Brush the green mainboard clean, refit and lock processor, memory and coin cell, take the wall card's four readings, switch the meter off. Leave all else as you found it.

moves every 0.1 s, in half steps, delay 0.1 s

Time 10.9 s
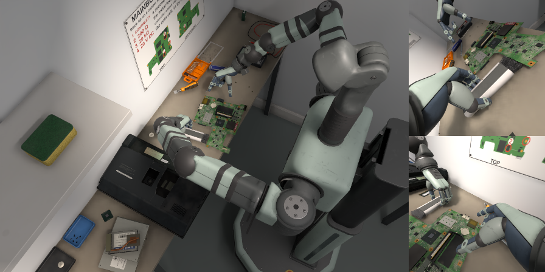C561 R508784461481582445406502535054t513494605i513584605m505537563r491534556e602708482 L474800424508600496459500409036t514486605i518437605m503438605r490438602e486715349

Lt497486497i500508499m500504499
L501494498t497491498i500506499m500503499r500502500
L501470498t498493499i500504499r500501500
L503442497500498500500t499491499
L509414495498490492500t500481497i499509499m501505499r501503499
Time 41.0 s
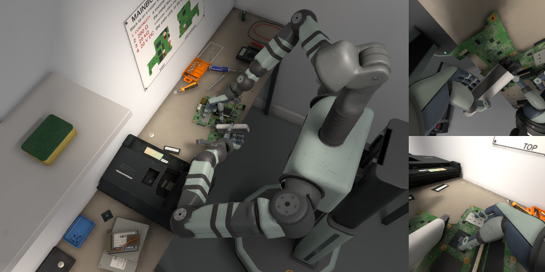C561 R500800440480581445406500535046t513498606i516577607m505538553r491536547e582716481 L523790420528506596463409517037t510487605i517438605m503438605r490436602e481742315

L524500489
L524500489
L523500492
L523502492
L524500489t505475494r500503500
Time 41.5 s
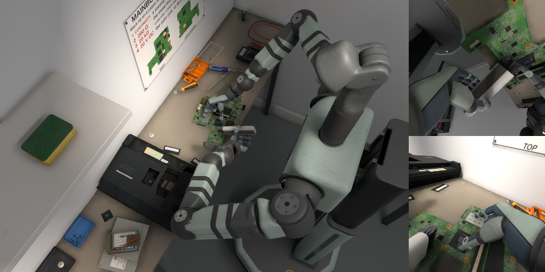C561 R500800440480581445406500535046t513499606i516577607m505538553r491536547e582716481 L529790417528506596463409517037t511487605i517438605m503438605r490437602e482744315

L526500489
L524500489
L524500489
L522500490
L525500491
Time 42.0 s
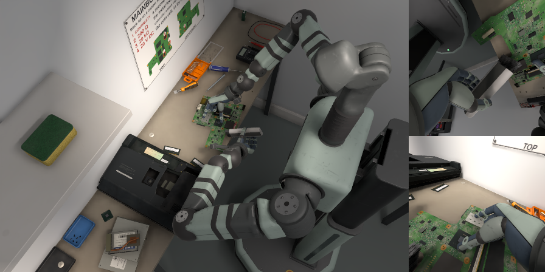C561 R500800440480581445406500535046t513498606i516577607m505538553r491536547e582716481 L535790415528506596463409517037t514487605i517438605m503438605r490437602e483745314

L525500491
L520488490e502506499
L513468494t500476494i500514497r500503500e496492501
L507464496
L504478499
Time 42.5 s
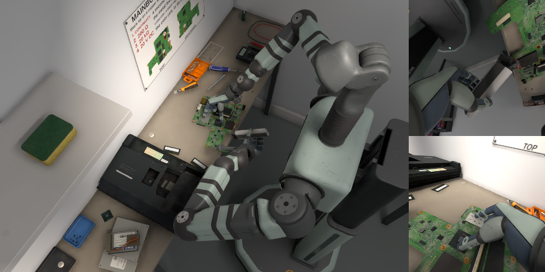C561 R500800440480581445406500535046t513499606i516577607m505538553r491536547e582716481 L541787412528506596462409517037t515487605i517437605m503438605r490438603e483746314

hold
Lt499476494m501508497r500503499
hold
L499492498
L499476498
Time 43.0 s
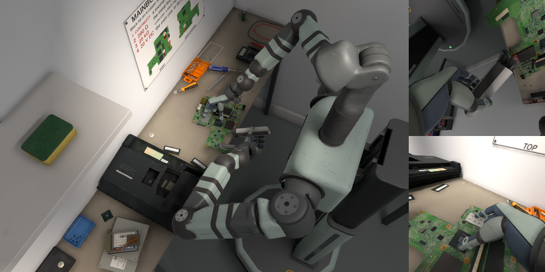C561 R500800440480581445406500535046t513499606i516577607m505538553r491536547e581715481 L541784412528506596462409517037t515487605i517438605m504438605r490438602e482744315

L477472508t498474494i500515497
L439482527
L408494537
L397500542t500475494i499514497e493480504
L399502541e495484512
